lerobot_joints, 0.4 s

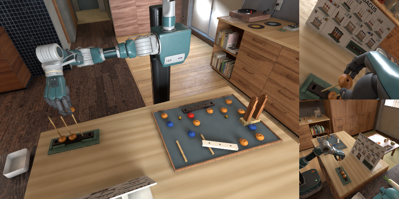R joints 116 101 -86 90 89 -81 -7, 399 -584 1003, 2 0 -100, 100 -8 2, 26, tips 15 27 124, 24 69 125, 6 67 125, -10 41 60, -21 40 54. Torso joints 563. Base. Camera 980 -398 1444, -74 20 -64, 30 95 -6
{"j1.pos": 115.7, "j2.pos": 100.8, "j3.pos": -86.2, "j4.pos": 89.7, "j5.pos": 89.3, "j6.pos": -81.2, "j7.pos": -7.4, "grip.pos": 27, "thumb_x.pos": 15.1, "thumb_y.pos": 26.6, "thumb_z.pos": 124.2, "index_x.pos": 23.6, "index_y.pos": 68.7, "index_z.pos": 125.1, "middle_x.pos": 6.2, "middle_y.pos": 67.1, "middle_z.pos": 124.8, "ring_x.pos": -9.6, "ring_y.pos": 41.0, "ring_z.pos": 60.1, "little_x.pos": -21.2, "little_y.pos": 40.1, "little_z.pos": 54.4, "t1.pos": 563.2, "forward.pos": 0.0, "left.pos": 0.0, "turn_left.pos": 0.0}

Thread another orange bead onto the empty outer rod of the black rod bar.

{"j1.pos": 112.9, "j2.pos": 103.4, "j3.pos": -89.9, "j4.pos": 91.9, "j5.pos": 90.0, "j6.pos": -74.7, "j7.pos": -7.8, "grip.pos": 12, "thumb_x.pos": 15.0, "thumb_y.pos": 29.5, "thumb_z.pos": 124.2, "index_x.pos": 23.1, "index_y.pos": 65.6, "index_z.pos": 124.4, "middle_x.pos": 6.2, "middle_y.pos": 66.1, "middle_z.pos": 124.8, "ring_x.pos": -9.6, "ring_y.pos": 41.5, "ring_z.pos": 60.8, "little_x.pos": -21.3, "little_y.pos": 40.7, "little_z.pos": 54.9, "t1.pos": 563.2, "forward.pos": -0.1, "left.pos": -0.2, "turn_left.pos": 0.0}
